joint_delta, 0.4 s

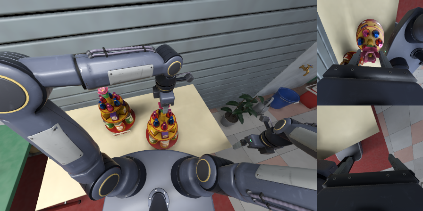R joints 10 -11 -42 129 -27 46 -33, 176 -439 221, 0 0 -100, -7 -100 0, 110. L joints -30 23 24 97 -21 80 -20, 323 -25 378, 0 0 -100, -99 -15 0, 53. Torso joints 573. Base. Head 0 56. Camera 42 -1 795, 56 0 -83, 0 -100 0

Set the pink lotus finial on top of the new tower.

L504502498515497483501497 B500500500 E500500
